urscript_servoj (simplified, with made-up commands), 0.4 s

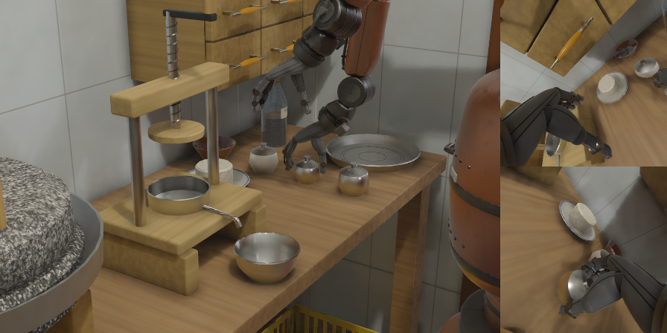R joints 1 73 -14 100 3 -31 -11, 525 -173 36, 0 0 -100, 100 0 0, 68, tips 13 -1 105, 18 80 106, 3 80 105, -11 79 102. L joints -51 64 -41 104 -7 -4 38, 535 -11 225, 0 0 -100, -100 0 0, 81, tips 13 10 103, 18 -89 104, 3 -89 105, -11 -90 102. Torso joints 212. Camera 160 1350 647, 29 -89 -36, -95 -31 -1
right: servoj([0.0205, 1.2693, -0.2522, 1.7406, 0.0605, -0.5417, -0.1896])
right: rq_move(39)
right: set_thumb([0.013, -0.001, 0.105])
right: set_index([0.018, 0.080, 0.106])
right: set_middle([0.003, 0.080, 0.105])
right: set_ring([-0.011, 0.079, 0.102])
left: servoj([-0.8893, 1.1221, -0.7170, 1.8212, -0.1238, -0.0751, 0.6643])
left: rq_move(0)
left: set_thumb([0.013, 0.010, 0.103])
left: set_index([0.018, -0.089, 0.104])
left: set_middle([0.003, -0.089, 0.105])
left: set_ring([-0.011, -0.090, 0.102])
set_torso([0.212])

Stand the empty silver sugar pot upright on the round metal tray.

right: servoj([0.0268, 1.2853, -0.2507, 1.7261, 0.0579, -0.5452, -0.1890])
right: rq_move(113)
right: set_thumb([0.014, 0.020, 0.104])
right: set_index([0.018, 0.069, 0.106])
right: set_middle([0.003, 0.073, 0.104])
